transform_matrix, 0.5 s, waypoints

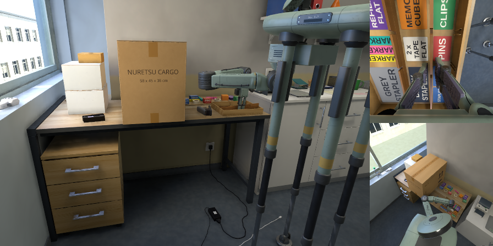R 573 -112 778, 0 0 -100, -95 30 0, 16. Base. Camera -512 1001 1194, 80 -50 -33, -52 -85 2
matrix: -0.305 -0.952 0.003 0.573 -0.952 0.305 0.000 -0.112 -0.001 -0.003 -1.000 0.778; gripper: 0.016
base: 0.000 0.000 0.000

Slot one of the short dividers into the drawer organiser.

matrix: -0.304 -0.951 0.062 0.589 -0.953 0.304 -0.017 -0.119 -0.003 -0.064 -0.998 0.856; gripper: 0.020
